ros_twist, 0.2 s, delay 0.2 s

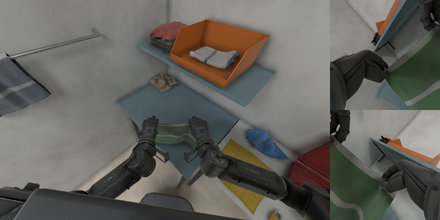R 439 -74 985, 64 15 -76, 74 17 65, 2, tips 15 36 102, 17 51 105, 4 50 105, -11 44 102, -23 46 92. L 420 87 984, 65 2 -76, -76 -1 -65, 2, tips 12 -37 102, 18 -50 105, 4 -52 105, -11 -45 102, -23 -47 92. Base. Head 7 50. Camera 128 9 1455, 63 8 -77, 12 -99 0

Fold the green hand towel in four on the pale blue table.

right_twist: {linear: {x: 0.084, y: 0.011, z: -0.057}, angular: {x: -0.02, y: 0.13, z: 0.00}}
right_gripper: {position: 0.000}
right_thumb: {thumb_x: 0.000, thumb_y: 0.000, thumb_z: 0.000}
right_index: {index_x: 0.000, index_y: 0.000, index_z: 0.000}
right_middle: {middle_x: 0.000, middle_y: 0.000, middle_z: 0.000}
right_ring: {ring_x: 0.000, ring_y: 0.000, ring_z: 0.000}
right_little: {little_x: 0.000, little_y: 0.000, little_z: 0.000}
left_twist: {linear: {x: 0.079, y: 0.013, z: -0.055}, angular: {x: -0.01, y: 0.12, z: 0.00}}
left_gripper: {position: 0.000}
left_thumb: {thumb_x: 0.000, thumb_y: 0.000, thumb_z: 0.000}
left_index: {index_x: 0.000, index_y: 0.000, index_z: 0.000}
left_middle: {middle_x: 0.000, middle_y: 0.000, middle_z: 0.000}
left_ring: {ring_x: 0.000, ring_y: 0.000, ring_z: 0.000}
left_little: {little_x: 0.000, little_y: 0.000, little_z: 0.000}
cmd_vel: {linear: {x: 0.000, y: 0.000}, angular: {z: 0.00}}
head: {pan: 0.00, tilt: 0.00}
